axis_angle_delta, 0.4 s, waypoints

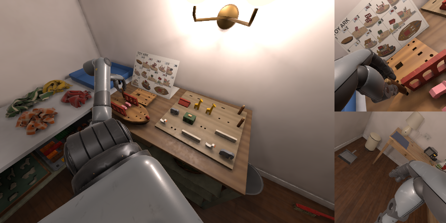R 421 -437 341, 0 0 -100, 36 -93 0, 96, tips 17 -13 122, 29 106 123, 6 107 125, -18 107 121. L 266 775 149, 0 0 -100, -95 -32 0, 9, tips 17 -35 123, 25 -61 124, 6 -60 124, -14 -43 56. Base. Head 52 46. Camera 100 63 613, 43 55 -72, 78 -62 0

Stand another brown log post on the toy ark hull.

right position: 0.0 0.0 0.0; thumb: 0.0 0.0 0.0
left position: -0.1 0.0 -0.3; rotation: 0.12 -0.98 0.14 0.3; gripper: 0.0; thumb: 0.2 -1.4 -0.5; index: -0.1 0.9 -0.2; middle: 0.0 0.6 -0.3; ring: 0.0 0.1 0.1
base: 0.0 0.0 0.0
